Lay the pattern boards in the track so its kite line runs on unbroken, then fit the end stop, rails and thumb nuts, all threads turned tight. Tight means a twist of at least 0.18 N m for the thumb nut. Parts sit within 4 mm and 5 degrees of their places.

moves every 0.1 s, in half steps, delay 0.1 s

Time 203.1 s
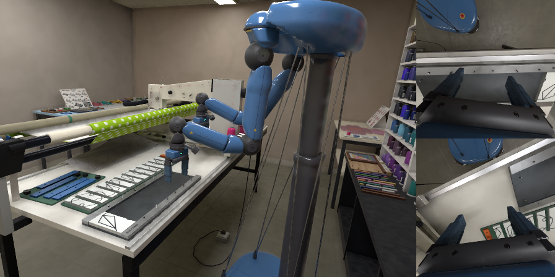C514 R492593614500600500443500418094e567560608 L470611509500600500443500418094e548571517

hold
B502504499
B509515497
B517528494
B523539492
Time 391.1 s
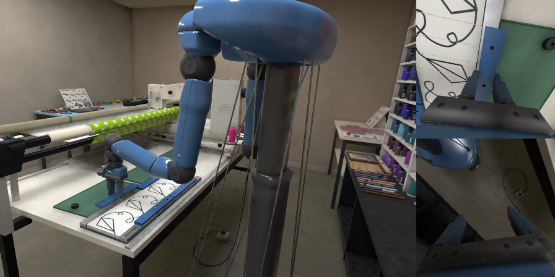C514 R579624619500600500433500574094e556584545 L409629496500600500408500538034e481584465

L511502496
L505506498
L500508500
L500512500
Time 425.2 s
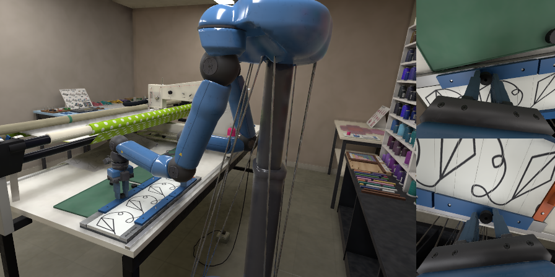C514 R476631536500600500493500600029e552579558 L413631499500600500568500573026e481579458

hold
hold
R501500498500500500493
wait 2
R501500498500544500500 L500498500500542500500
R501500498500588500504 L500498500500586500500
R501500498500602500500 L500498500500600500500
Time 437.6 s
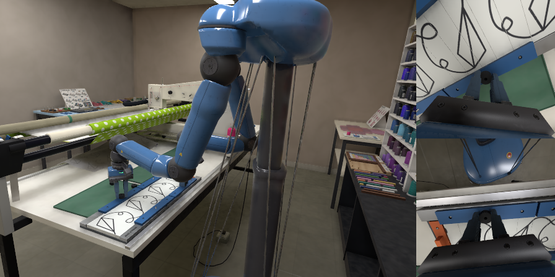C514 R476631536500600500463500407026e552579557 L413631499500600500407500463024e481579458

R500498500502586501500 L502502496498586499500
R500498500502582501500 L502502496497582501500
R500498500502560501500 L502502496499562502500
R500498500502538501500 L502502496500542500500
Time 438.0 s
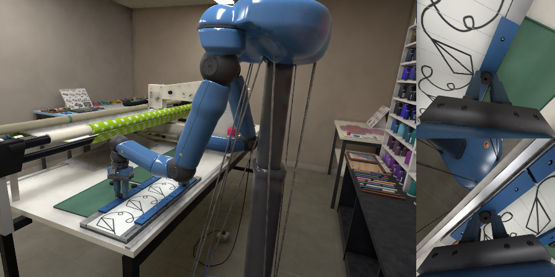C514 R476631536500600499416500446026e553579557 L413631499500600500403500524024e481579458

R500498500503530499500 L502502496500532500500
R500498500503528499500 L501502498500528500500
R500498500503528499500 L501502498500528500500
R500498500501532498500 L501502498500534500500
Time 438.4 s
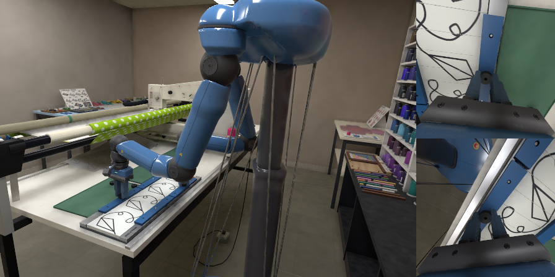C514 R476631536500600500404500470026e553579558 L413631499500600500413500549024e481579458

R500498500501552498500 L501502498500554500500
R500498500501574498500 L499502497500574500500
R500498500501584498500 L499502497500584500500
R500498500501584498500 L499502497500586500500
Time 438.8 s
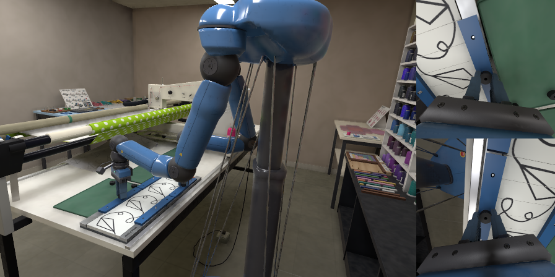C514 R476631536500600500401500513026e553579557 L413631499500600500441500581024e481579458

R500498500501584498500 L499502497500586500500
R500498500501586498500 L499502497500586500500
R500498500500586500500 L499502497500586500500
R500498500500580500500 L501502498500580500500
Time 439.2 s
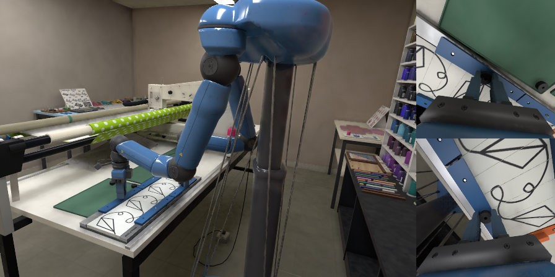C514 R476631536500600500429500570026e553579558 L413631499500600500503500600024e481579458

R500498500500550500500 L501502498500550500500
R500500500500500500500 L500500500500500500500
hold
hold
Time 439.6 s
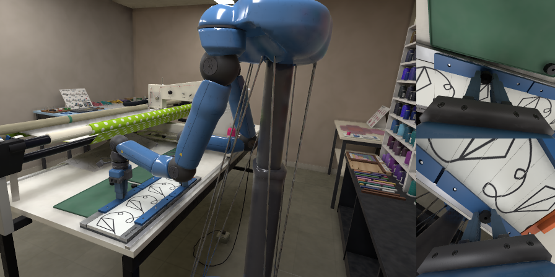C514 R476631536500600500448500585026e553579558 L413631499500600500526500597024e481579458

hold
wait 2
R500500500500504500500
R500500500500510500500
hold
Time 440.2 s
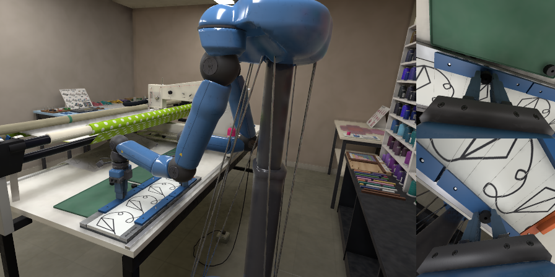C514 R476631536500600500447500585026e553579557 L413631499500600500525500597024e481579458

hold
L500500500500496500510
L500500500500496500508
L500500500500494500500
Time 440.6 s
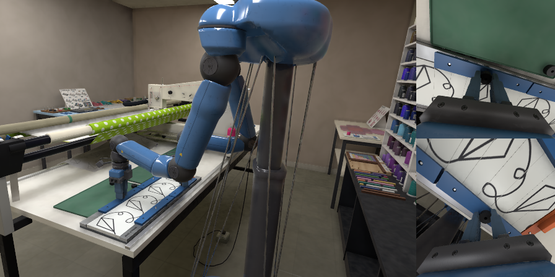C514 R476631536500600500450500587026e553579558 L413631499500600500524500597024e481579458

L500500500500486500500
L500500500500450500500
L500500500500410500500
L500498500500392500500
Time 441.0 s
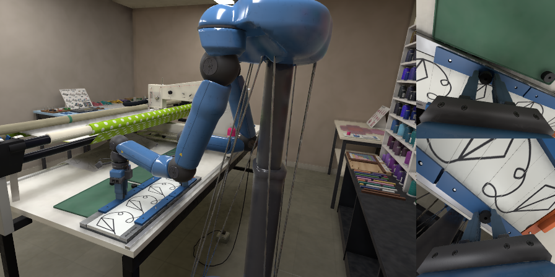C514 R476631536500600500450500587026e553579558 L413631499500600500506500600032e481579458

L500498500500388500500
L500500500500388500500
L500500500500388500500
L500500500500388500500
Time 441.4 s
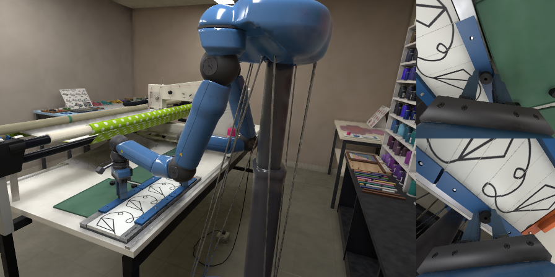C514 R476631536500600500450500587026e553579557 L413631499500600500430500571032e481579458

L500500500500388500500
L500500500500388500500
L500500500500390500500
L500500500500390500500
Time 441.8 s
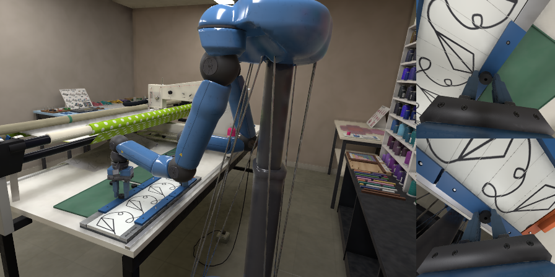C514 R476631536500600500450500587026e553579558 L413631499500600500400500493032e481579458

L500498500500396500485
L500498500500434500500
L500500500500474500500
hold
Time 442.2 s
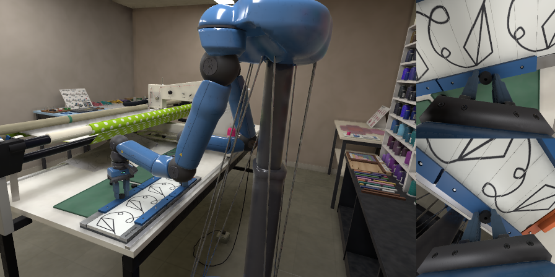C514 R476631536500600500450500587026e553579558 L413631499500600500428500430032e481579458

hold
hold
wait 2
L500500500500530500500
L500500500500560500500
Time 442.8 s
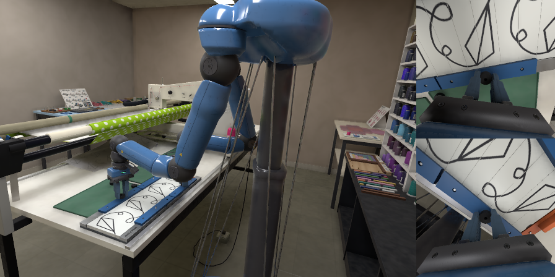C514 R476631536500600500451500587026e553579557 L413631499500600500430500428026e481579458

L500500500500572500500
L500500500500488500500
hold
hold
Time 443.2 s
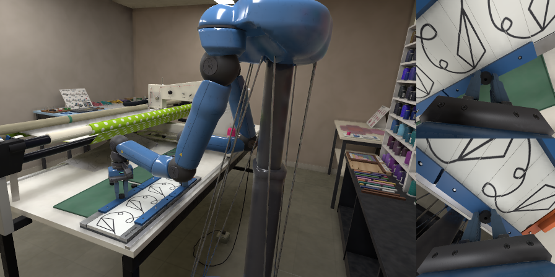C514 R476631536500600500451500587026e553579557 L413631499500600500415500447024e481579458

hold
L500500500500498500504
L500500500500500500500
L500500500500504500500
L500500500500510500500
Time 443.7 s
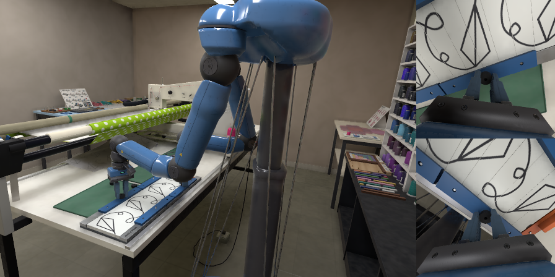C514 R476631536500600500451500587026e553579557 L413631499500600500419500441024e481579458

hold
hold
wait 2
R500500500500500500510 L500500500500502500510
R500500500500500500509
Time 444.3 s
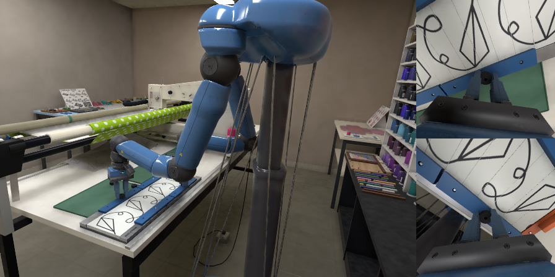C514 R476631536500600500451500587026e553579557 L413631499500600500417500444024e481579458

hold
hold
hold
hold
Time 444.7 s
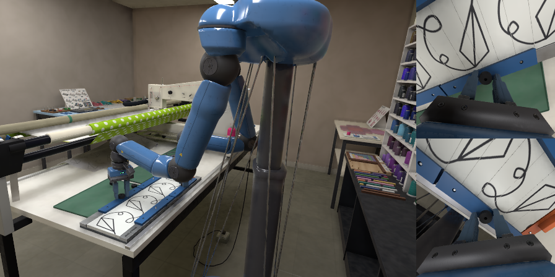C514 R476631536500600500451500587035e553579557 L413631499500600500417500444034e481579458

R499486502 L500488500500498500500
R500466504 L501470503500490500500
R493460530500502500500 L501466522500470500500
R480472572501506498500 L501476555500444500500
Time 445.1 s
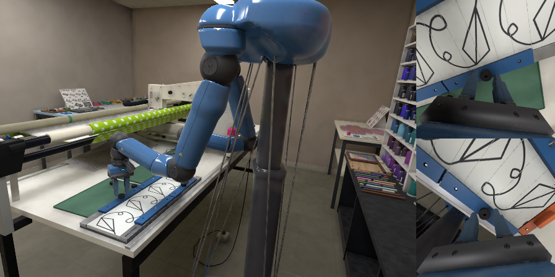C514 R475626538500600500451500587035e553579557 L413627500500600500421500439034e481579458

R469484605501510498500 L501488582500424500500
R465488623501510498500 L502494596500414500500
R467490628502510496500 L502498600500410500500
R474494631501512498500 L502500600500408500500
